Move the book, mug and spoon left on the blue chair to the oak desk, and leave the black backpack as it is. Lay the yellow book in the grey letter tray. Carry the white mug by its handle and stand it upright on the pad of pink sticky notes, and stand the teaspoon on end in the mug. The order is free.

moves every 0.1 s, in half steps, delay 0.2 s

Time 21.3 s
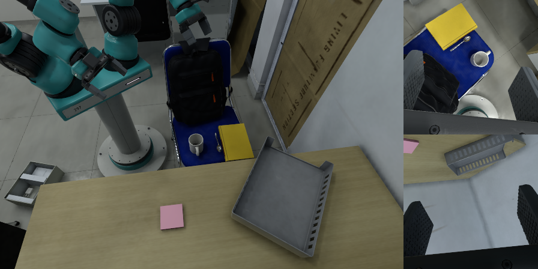C555 R434616381573563474547481586094 L501619453550576458442493419094

hold
R502504499497496503500
R506512500493490506497
R513524503486478510500
R520536505477464516500
R524544504468456521500
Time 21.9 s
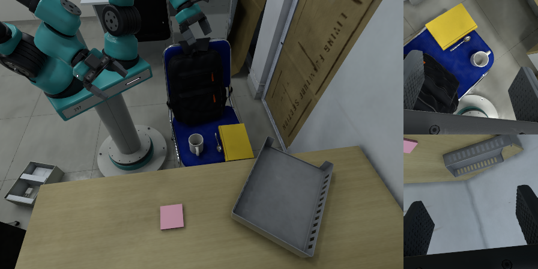C555 R435618381572565476542486589091 L501619453550576458442493419094

R528550503462452522495
R528554505459450523500
R530554504458448521500
R530556504458446520500
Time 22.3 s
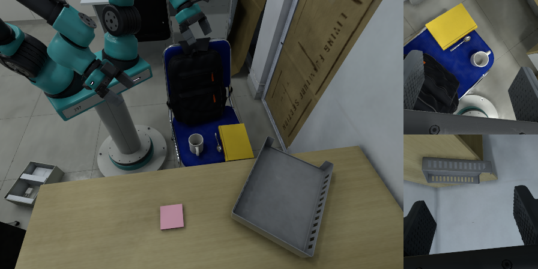C555 R441628382569571483510514599086 L501619453550576458442493419094

R530556502457444518496
R526548504467450515500
R520540505483456513500
R514532505493462512500
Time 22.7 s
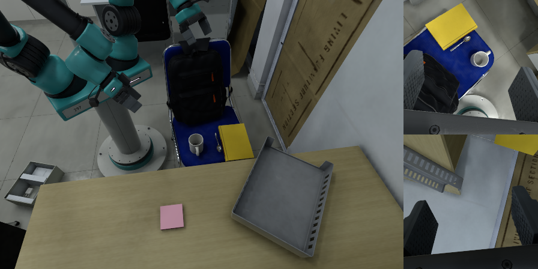C555 R447640383564576487468542585082 L501619453550576458442493419094

R516532504495462512497
R522540506497450511500
R527550509499436513500
R528554511498428509500
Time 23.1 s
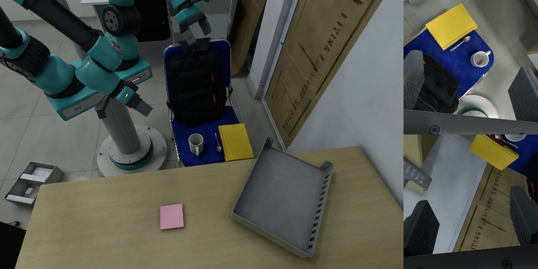C555 R451648384559581502440543568079 L501619454550576458442493419094

R528552511495428503496
R529552507485432498500
R530554504475436492497
R530554504472438489500
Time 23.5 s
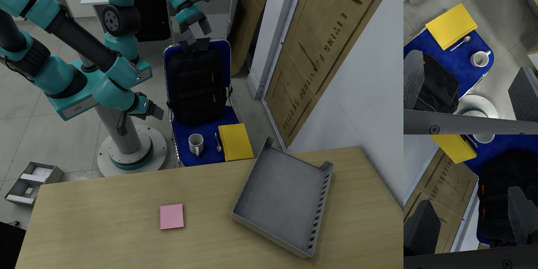C555 R457659387547584527412541526075 L501619454550576458442493419094

R530554504472438487500
R530552502472438487500
R530554502472438487495
R530554504478436487500
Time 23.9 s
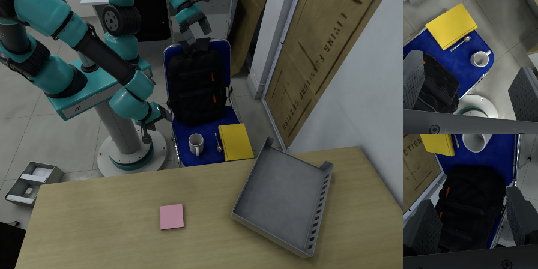C555 R463671387541586531416548475072 L501619453550576458442493419094

R530552504482436488500
R528552503484436488500
R528554505484434486496
R528552505486436485500
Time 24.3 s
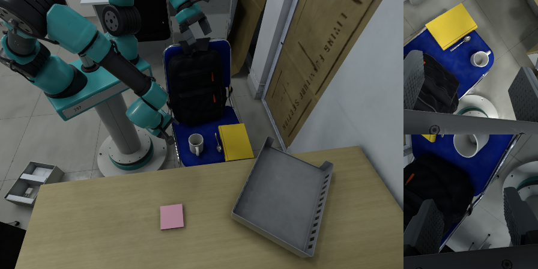C555 R470683388533588535444548433067 L501619454550576458442493419094

R530552504486434485497
R530552502488434485500
R530552502488434485500
R528552503489436482500
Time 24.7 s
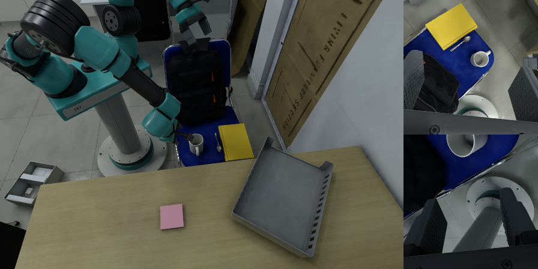C555 R476694389524588540489543411060 L501619454550576458442493419094

R528552503491436482496
R528552503491434482500
R530552502491434482500
R530552502491436482500
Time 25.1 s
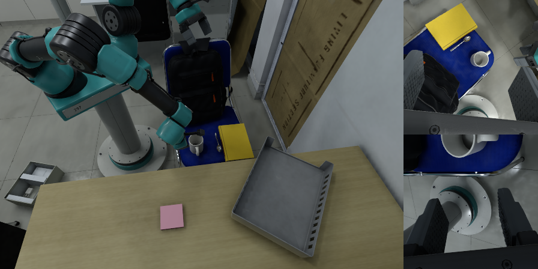C555 R482706390515589543539535415056 L501619453550576458442493419094

R530554502493434481496
R528554505492434479500
R528554503494434479500
R530554502495434481500
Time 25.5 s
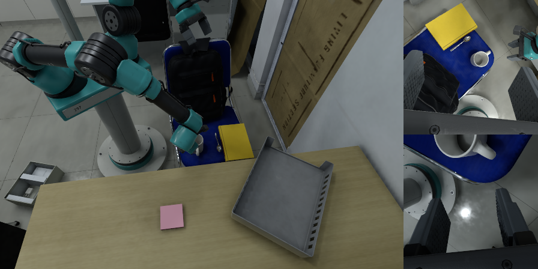C555 R489717390506590544579523443052 L501619453550576458442493419094

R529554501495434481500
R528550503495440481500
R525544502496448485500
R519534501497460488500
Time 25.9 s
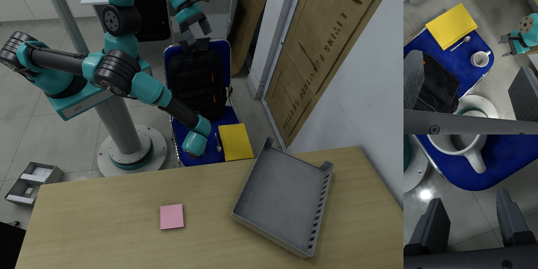C555 R495729391498591541599508487052 L501619453550576458442493419094

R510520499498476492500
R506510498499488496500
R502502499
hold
